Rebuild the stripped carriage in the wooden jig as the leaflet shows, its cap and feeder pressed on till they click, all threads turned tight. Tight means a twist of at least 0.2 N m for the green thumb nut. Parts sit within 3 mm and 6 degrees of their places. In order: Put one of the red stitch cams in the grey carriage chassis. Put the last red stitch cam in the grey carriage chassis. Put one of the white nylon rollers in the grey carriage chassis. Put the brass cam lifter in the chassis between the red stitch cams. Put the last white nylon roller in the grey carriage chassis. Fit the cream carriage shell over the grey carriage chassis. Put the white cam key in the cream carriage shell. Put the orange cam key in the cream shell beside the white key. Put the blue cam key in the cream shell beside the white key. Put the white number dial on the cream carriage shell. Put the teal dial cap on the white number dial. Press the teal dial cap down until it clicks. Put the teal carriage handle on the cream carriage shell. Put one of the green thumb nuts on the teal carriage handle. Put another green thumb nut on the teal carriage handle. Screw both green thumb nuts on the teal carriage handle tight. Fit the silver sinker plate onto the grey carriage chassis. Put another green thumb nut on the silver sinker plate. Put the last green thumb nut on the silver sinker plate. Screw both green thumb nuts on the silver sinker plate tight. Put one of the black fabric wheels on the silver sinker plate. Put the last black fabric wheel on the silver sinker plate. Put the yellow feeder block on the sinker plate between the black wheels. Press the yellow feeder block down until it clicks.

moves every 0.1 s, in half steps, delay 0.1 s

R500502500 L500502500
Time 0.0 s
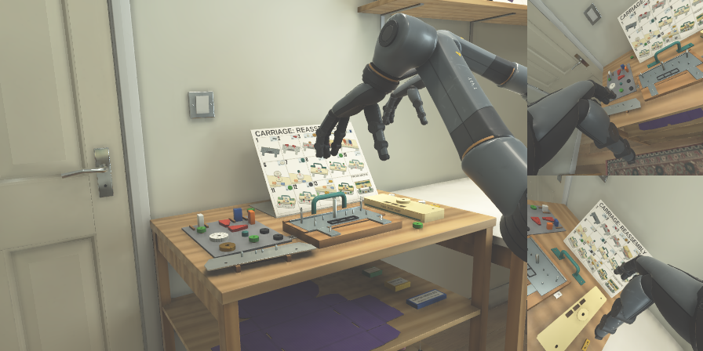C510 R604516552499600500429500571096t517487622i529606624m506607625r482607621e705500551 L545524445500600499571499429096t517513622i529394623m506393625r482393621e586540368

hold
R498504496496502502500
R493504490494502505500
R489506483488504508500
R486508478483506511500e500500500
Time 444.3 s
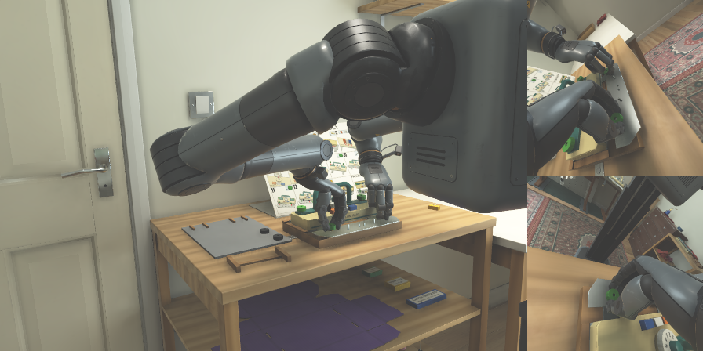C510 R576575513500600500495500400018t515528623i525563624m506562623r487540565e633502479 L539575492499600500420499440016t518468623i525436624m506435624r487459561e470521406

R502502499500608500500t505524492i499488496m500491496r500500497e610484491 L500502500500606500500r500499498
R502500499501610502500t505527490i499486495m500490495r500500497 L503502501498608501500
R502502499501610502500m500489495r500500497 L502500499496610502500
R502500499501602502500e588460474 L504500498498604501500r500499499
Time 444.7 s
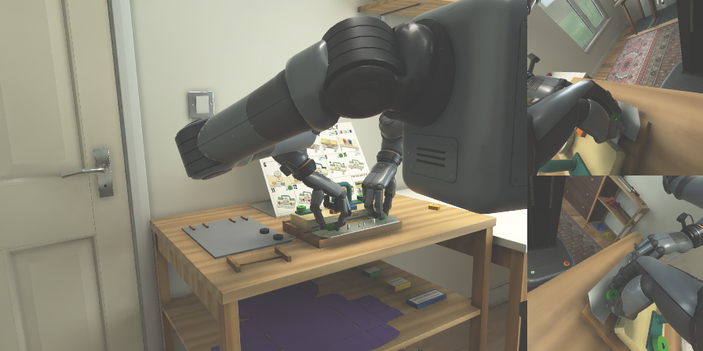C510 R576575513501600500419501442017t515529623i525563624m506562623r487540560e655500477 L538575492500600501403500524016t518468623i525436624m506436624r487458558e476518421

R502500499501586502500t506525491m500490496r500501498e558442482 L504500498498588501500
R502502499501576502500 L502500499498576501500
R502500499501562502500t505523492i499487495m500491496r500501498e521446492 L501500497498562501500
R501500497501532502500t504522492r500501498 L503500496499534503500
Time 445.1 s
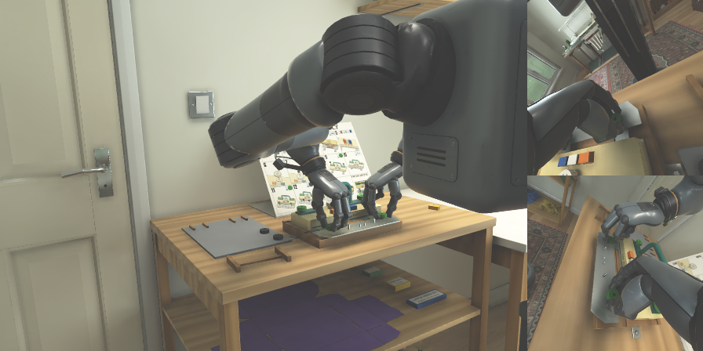C510 R576575513501600500400501495017t516529623i525563624m506562623r487541558e668491474 L539575492501600500431500573016t518469623i525436624m506435624r486458557e488516435

Rt504521493i499487496r500501499
hold
hold
R502500499500502500500t503513496i499492497m500495498 L502500495498502501500t501484495i499507498m500507497
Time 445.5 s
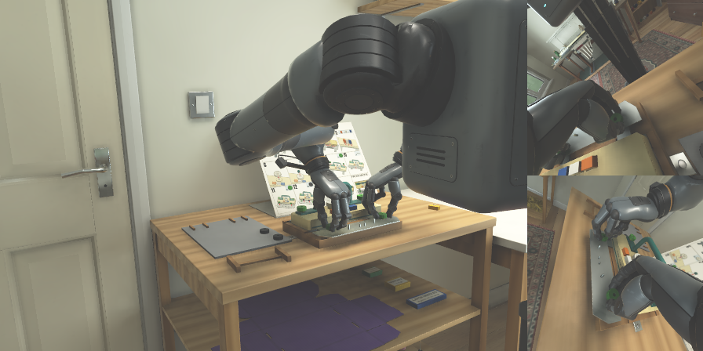C510 R576575513500600500400500509017t516529623i525563624m506562623r487542557e669487473 L539575493500600500443500582016t518469623i525436624m506436624r486458557e491516437

R502500499500500500500t500502500i500499500m500499500 L502500495500498500500t500497500i500501500m500501500
R502500499502474499500t500499500i500501500m500501500 L502500495500474500500t500501500i500499500m500499500
R502502499502446499500t500499500i500501500m500501500e497562499 L502502495500446500500t500501500i500498500m500498500
R501502497500430500500t500499499i500501499m500501499 L501502497500432500500
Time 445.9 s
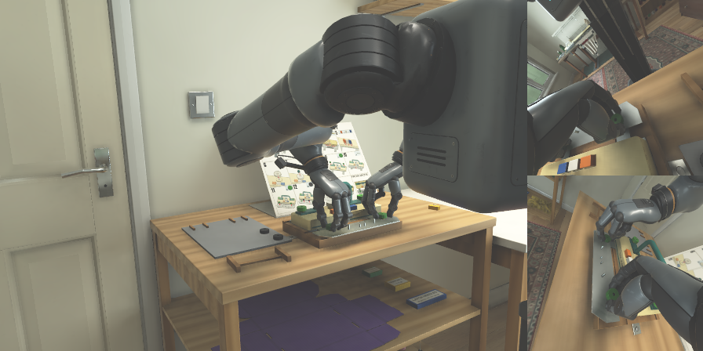C510 R576575513501600501400501496021t516527623i525566625m506564624r486542557e669488473 L539575492500600500432500574021t517472624i525435624m506434624r486458557e490516436

R502504499497416499500t500499500 L501504497500416500500i500499500
R499502498497400499500t500499500 L501504497501400497500t501498499i500502500
R499502498498394501500i500499500 L499502498501394497500i500502500m500501500e434504419
R499500498500392500500e395508524 L499502498501392497500t501497499
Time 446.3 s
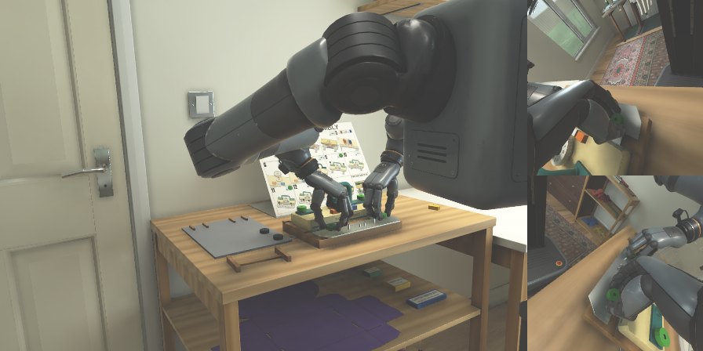C510 R577575513500600500418500443023t516526623i525567624m506565623r486542557e659501476 L539575492499600500404499527022t517472623i525434624m506433624r486458557e479518424

R500500500502394499500t501502500i500501500m500502501r500498510 L500502500502394499500
R499500503501396497500t501506500i500499500m500500501r500498508e395488509 L502502499501396497500m500502500e475518428
R499502503501396497500t501510498i500498499m500498500r500500502 L502502499503398496500e494546431
R496500502501398497500t500499501i500501501m500501501r500500502 L503502501504400498500t499501500i500499500m500501500r500502505
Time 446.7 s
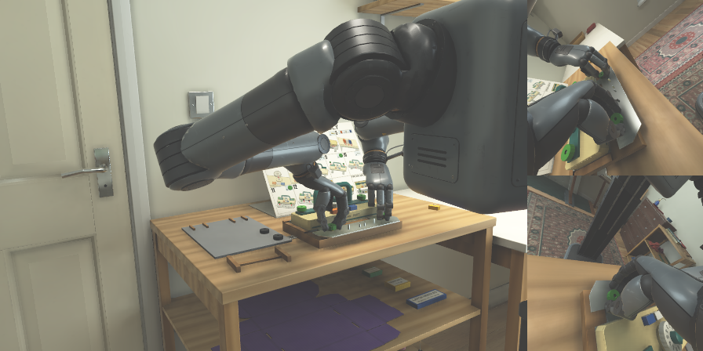C510 R577575513499600500492500400022t517528623i525566624m506566624r487540564e637503479 L539575492499600499419499442020t518471623i525435624m506434624r486458557e470520408

R497500499501426497500i500497501r500500503 L503500501504426498500t500489498i500505499m500505498r500502508
R497500499501464497500 L503500501502464499500t502478493i499511497m500510496r500501505
R501504502504518498500t499504499i500499500m500499500 L502502499501518502500t503472490i499514496m500513495r500499499
R503504501504568498500t500517496i500495498m500493498r500500499e547492508 L500504500501568502500t502481494i499509497m500509497r500500497
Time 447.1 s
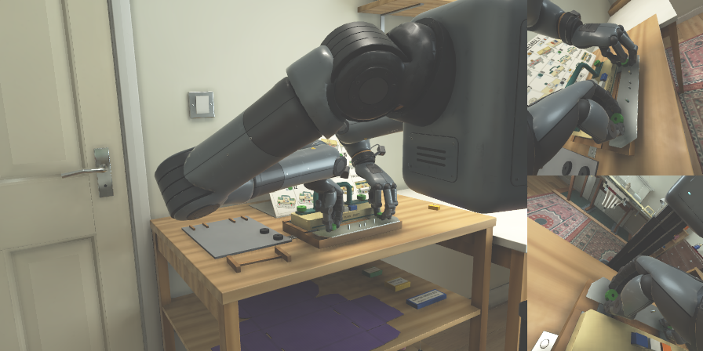C510 R576575512500600499533499406024t518525624i525564625m506567625r487541566e625503478 L539575492500600500449500414017t517469623i525436624m506435624r487459563e472529401

R504504503502596499500t502526492i499490496m500489496r500500497 L496504502499594503500t502480493i499510497m500511496r500500497e485440546
R503502501500604500500t505531488i499487495m500487494 L496502502498602501500t503477491i499512496m500512495r500500497
R502502499501606502500t506528489m500490495r500500497e607488499 L498502501500606500500t503473489i499514495m500514494
R502502499501608502500t506528489i499486495m500489495r500500497 L500502500500608500500r500499498
